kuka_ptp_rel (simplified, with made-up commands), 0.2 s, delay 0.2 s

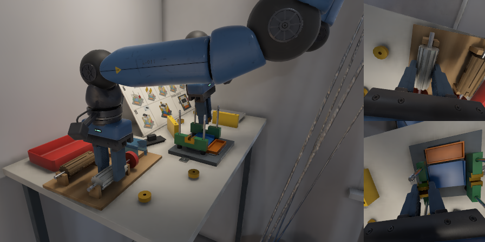R joints -32 7 84 -2 -99 32, 394 -32 82, -11 -11 -99, 1 99 -11, 20. L joints 11 10 73 0 -83 -98, 480 293 39, 0 0 -100, 100 5 0, 33. Torso joints 808. Base. Camera 129 626 326, 44 -83 -34, -88 -47 2

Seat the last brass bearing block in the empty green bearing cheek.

R: PTP_REL {A1 -0.08, A2 -0.06, A3 -0.54, A4 0.01, A5 0.60, A6 0.11}
R: GRIP(9.1)
L: GRIP(21.4)
